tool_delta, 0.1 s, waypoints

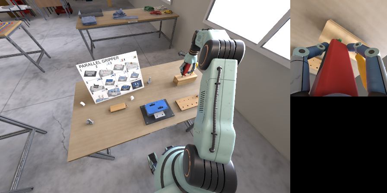R 330 522 634, -2 100 -2, 93 2 36, 42, tips 0 -33 146, 24 15 146, -22 14 146. Base. Camera 658, 0 81 58, 100 0 0

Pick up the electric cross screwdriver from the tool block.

R500499440500500500485t500542475i457473463m542475463 B500500500
